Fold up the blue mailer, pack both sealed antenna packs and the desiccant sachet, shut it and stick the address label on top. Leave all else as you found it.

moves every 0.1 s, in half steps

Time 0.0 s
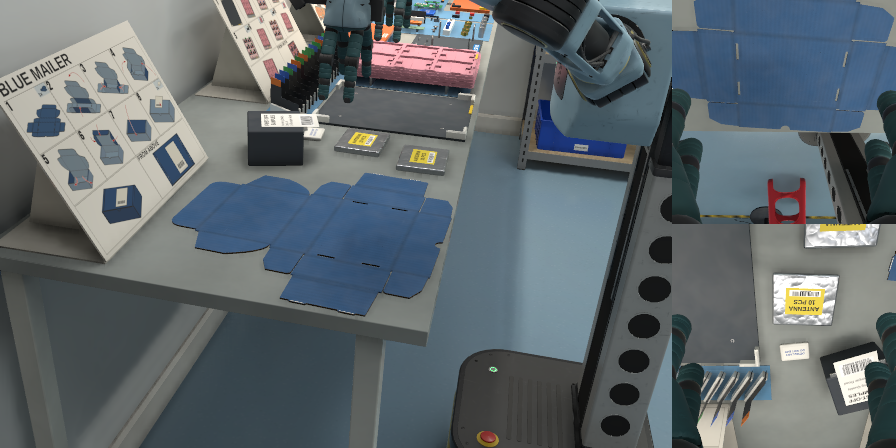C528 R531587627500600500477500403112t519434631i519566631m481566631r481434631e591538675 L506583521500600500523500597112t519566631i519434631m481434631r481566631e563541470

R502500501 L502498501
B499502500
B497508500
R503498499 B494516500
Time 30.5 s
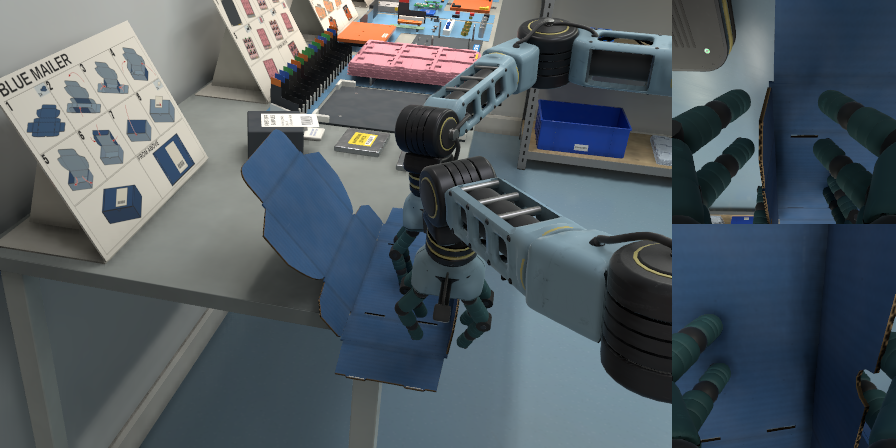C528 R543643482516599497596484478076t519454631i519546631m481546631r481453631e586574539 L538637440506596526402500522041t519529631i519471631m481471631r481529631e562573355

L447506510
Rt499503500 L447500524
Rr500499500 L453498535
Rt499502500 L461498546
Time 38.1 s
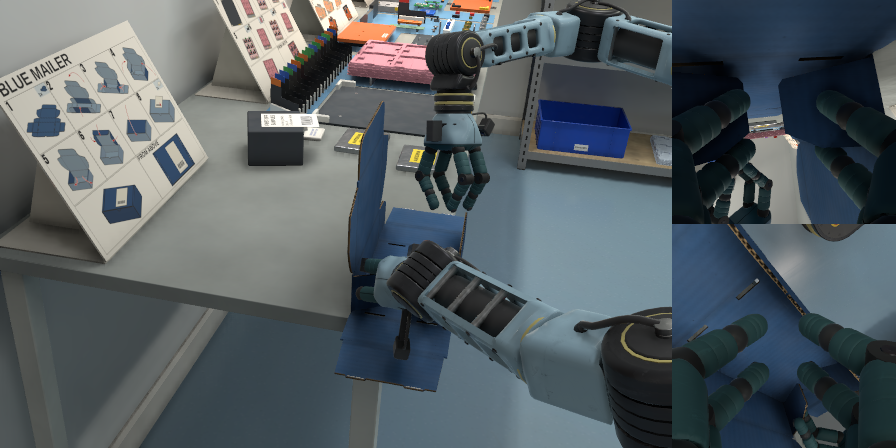C528 R549624507502593463559469426018t518483632i519517631m481517631r481482631e613571568 L526637463496557582401487504040t519528631i519471631m481472631r481530631e565586353

R481520610457586478500t500515494i500479491m500479491r500520492 Lm500486501
R469530613456582475500t500500499i500499500m500499500r500502500
R451544614455578470500t500497502i500505502 Lm500486501r500495499
R431552604456570471500t500493503m500509504e478532490 Lt500507501m500486501
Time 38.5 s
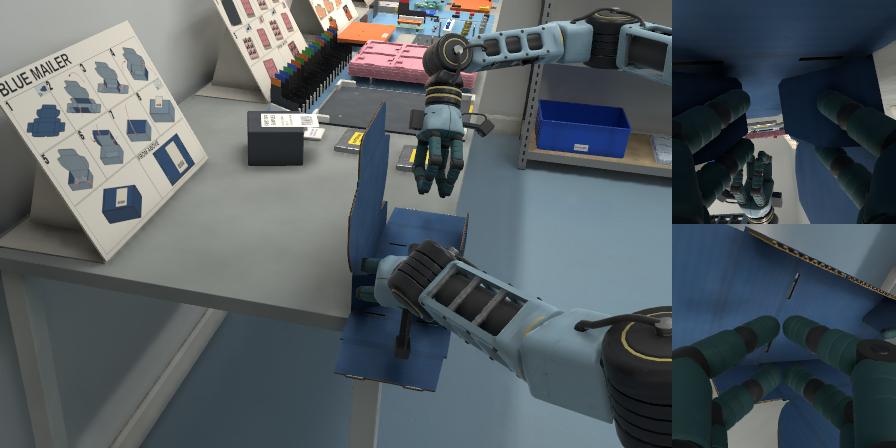C528 R545627523493583444520446418001t518490629i519507628m481507628r481491628e623576572 L527637463495557582401487504041t518528631i519471631m481471631r481530631e565586353

R411556580464556474500e443532471
R409548534474540481500r500498501 Lt500508501
R422534472
R446518437495510496500t500505500i500495500m500495500r500504500 Lr500494499
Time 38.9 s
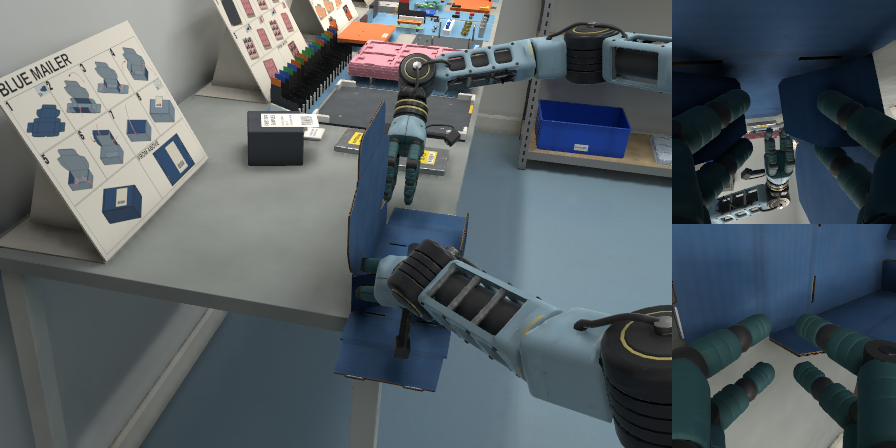C528 R530636534485571431486429431014t518485631i519515631m481514631r481485631e613581567 L527637463496557582401487504041t519528631i519471631m481470632r481530631e565586353

R472508443i500495500r500505500
R488502465t500505500i500495500m500495500r500505500 Lt499508502
Rt500506500i500495500m500495500r500505500 Lm500488500
Rt500505500i500495500m500495500r500505500 Lt499509502
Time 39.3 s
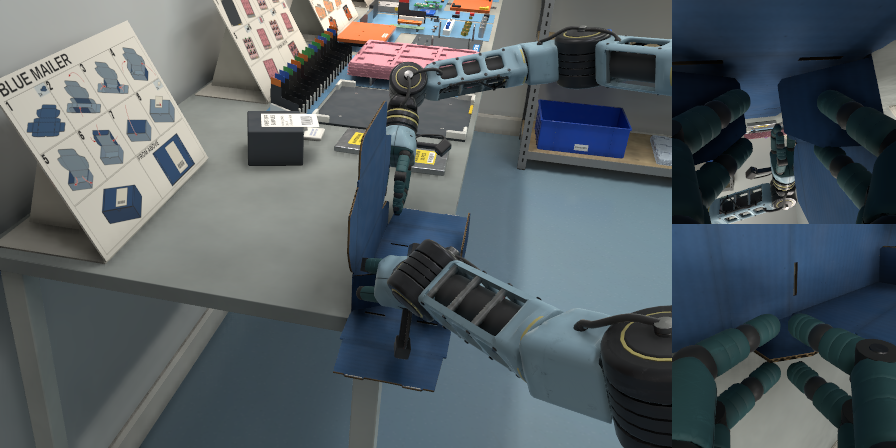C528 R526637527485571431484429431004t518490631i519510631m481510631r481490631e610582565 L527637463495557582401487503041t519528631i519471631m481470632r481529631e565586354

Rt500505500i500495500m500495500r500505500
R504498495t500503499i500496499m500496499r500504499 Lm500489500
R514498493502500501500t500512494i500483491m500483491r500516491
R524498491506502501500t500509496i500488494m500488494r500512494 Lt500509500
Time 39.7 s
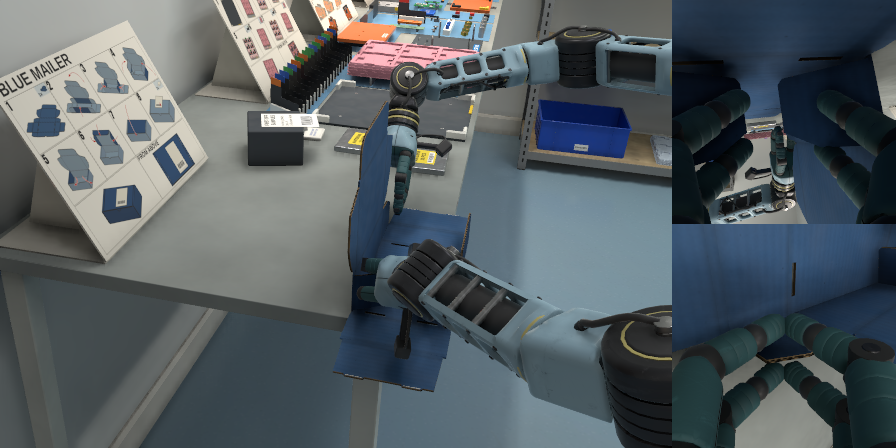C528 R527637526484571431485429431000t518495631i519507631m481506631r481494631e610582565 L527637463495557582401487503041t518528632i519471631m481470631r481529631e565586353

R533500491509502500500t500504499i500494498m500494498r500505498
R541500488513502500500t500503499i500495498m500495498 Lt500510500r500494498
R550500484518504500500i500496498m500495498r500504498
R554498470523506502500t500503498 Lt499509501
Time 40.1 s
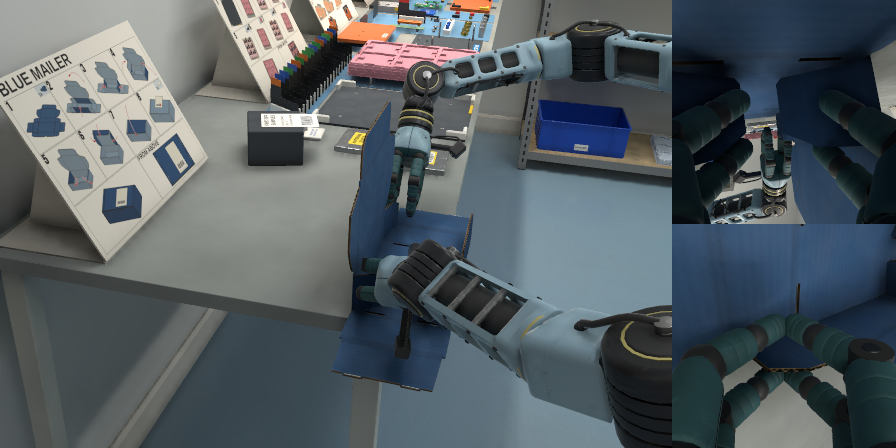C528 R533637525483575436484434426000t518495631i519507631m481506631r481493631e617580569 L527637463496557582401487504042t519530631i519471631m481470631r481528631e565586353

R552498456531510506500m500495498 Lt499508501r500496499
R542498440538510509500m500496498 Lm500491501
R528500427541510511500t500502499m500497498r500505498 Lt499503501r500500501
R511500421539508512500t500506497i500490495m500493496r500511495 Lm500493501r500502501
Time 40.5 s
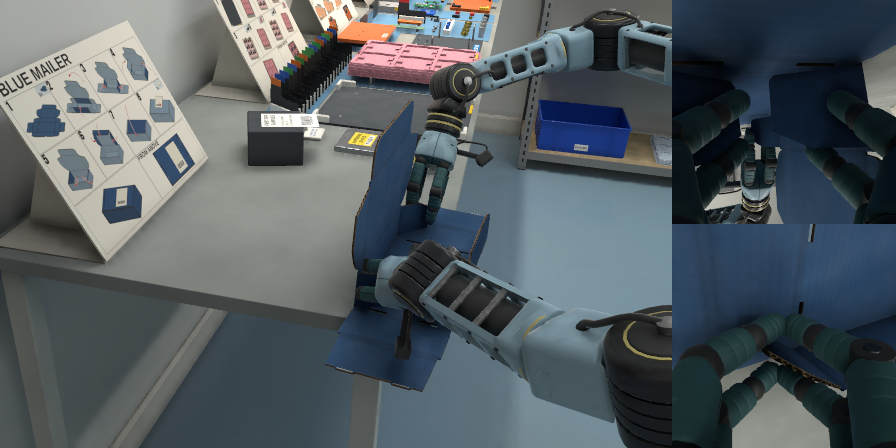C528 R540637520477584451481446418000t519494631i519507631m481501629r481490632e623575572 L527638463496557582401487504047t518534631i519471631m481468631r481523630e565586353

R494500415532506511500t499517490i500476485m500484489r500529483 Lt500500501r500504501
R477502414527502508500t497527483i500466474m500478482r500543469e430480469 Lt500499501m500497500r500504501
R460504415527498508500t495529481i500467473m500482484r500548465e418478459 Lt499496501m500499500r500504501
R450506432525498507500m500485488 Lt498492500m500503500r500502500
